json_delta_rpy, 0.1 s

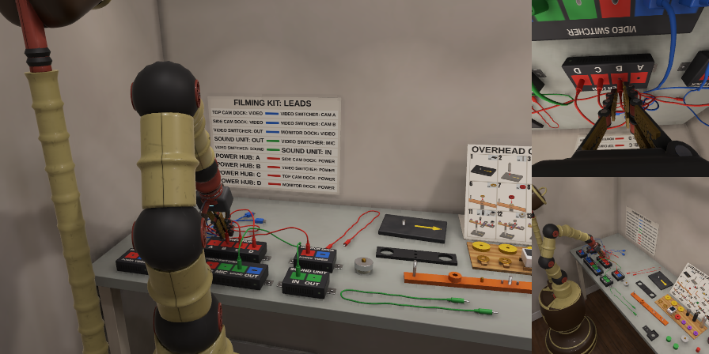R 497 178 900, 48 7 -87, -13 99 1, 11. Base. Camera -564 -447 1489, 86 40 -33, 41 -91 -4

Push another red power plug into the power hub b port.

{"arm": {"position": {"x": -0.2, "y": -0.3, "z": -3.8}, "grip": 0.01}}
